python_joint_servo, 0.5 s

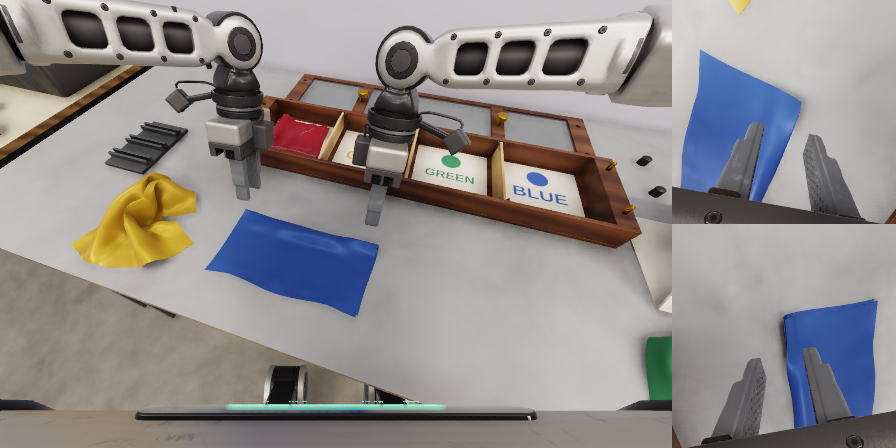R joints 94 27 -101 97 113 -82 -12, 372 -60 69, -34 10 -94, -92 19 35, 31. L joints 101 28 -113 86 114 -89 -50, 427 151 67, -33 9 -94, 92 -19 -34, 34. Torso joints 324. Base. Head 0 55. Camera 112 0 406, 57 0 -82, 0 -100 0
right.servo_j([1.638, 0.474, -1.765, 1.693, 1.972, -1.434, -0.206])
right.gripper.move(0.031)
left.servo_j([1.765, 0.490, -1.973, 1.501, 1.987, -1.551, -0.866])
left.gripper.move(0.034)
torso.move(0.324)
base.move(0.000, 0.000, 0.000)
head.move(0.000, 0.962)

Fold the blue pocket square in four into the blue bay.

right.servo_j([1.626, 0.419, -1.739, 1.698, 1.893, -1.447, -0.447])
right.gripper.move(0.033)
left.servo_j([1.848, 0.642, -2.026, 1.828, 1.914, -1.366, -0.400])
torso.move(0.326)
